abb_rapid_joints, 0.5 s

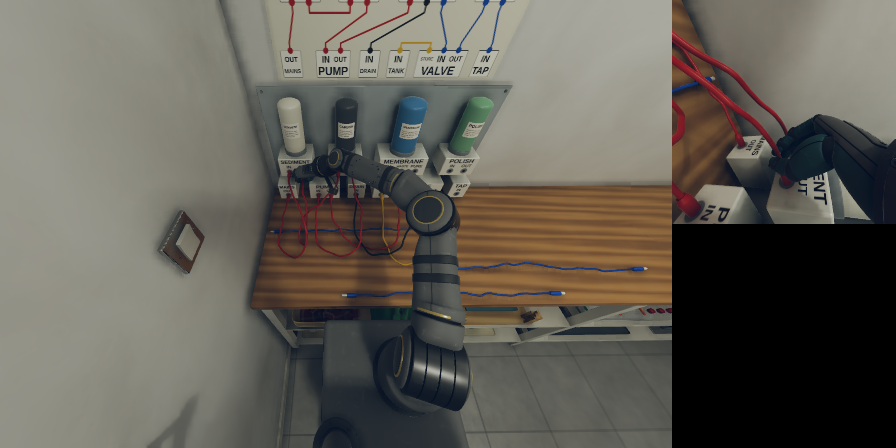R joints 16 64 61 67 -17 28 -84, 638 276 997, 53 15 -84, -2 99 17, 3, tips 15 33 103, 20 48 105, 6 50 104. Torso joints 573. Base. Head 0 52. Camera 14 159 1538, 62 0 -79, 0 -100 0
MoveAbsJ [15.6,64.2,61.3,66.8,-17.4,28.0,-84.3], vmax, fine, tool0;
g_MoveTo 3.0;
Set_thumb [15.2,33.3,103.4];
Set_index [19.6,47.8,105.0];
Set_middle [5.9,50.0,104.5];
Set_torso [572.6];
Set_base [0.0,0.0,0.0];
Set_head [0.0,52.1];

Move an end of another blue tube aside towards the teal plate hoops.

MoveAbsJ [20.8,54.1,60.9,78.2,-15.2,22.9,-76.7], vmax, fine, tool0;
g_MoveTo 26.5;
Set_thumb [12.3,19.9,104.3];
Set_index [19.9,58.9,105.2];
Set_middle [5.6,58.2,105.2];
Set_base [0.2,0.0,0.0];
